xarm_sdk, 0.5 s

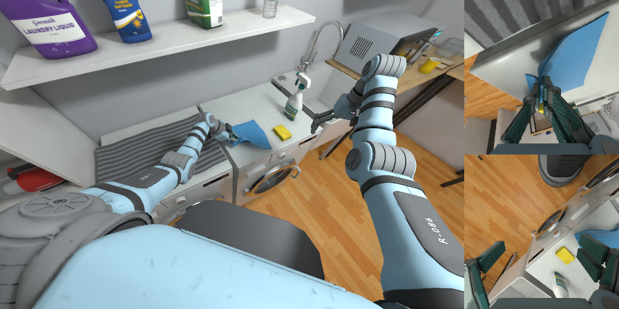R 553 -212 1126, 0 0 -100, 0 100 0, 120. L 581 165 926, 41 -40 -82, 87 43 23, 3. Camera 88 21 1556, 53 17 -83, 30 -95 0
right.set_servo_cartesian([553.0, -212.0, 1126.0, 180.0, -0.1, 180.0])
right.set_gripper_position(850)
left.set_servo_cartesian([581.4, 165.5, 926.3, 164.6, 31.7, 108.2])
left.set_gripper_position(24)

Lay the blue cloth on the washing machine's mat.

right.set_servo_cartesian([552.9, -211.7, 1126.2, 180.0, -0.1, 180.0])
left.set_servo_cartesian([578.5, 220.3, 963.9, 158.0, 27.3, 102.0])
left.set_gripper_position(0)
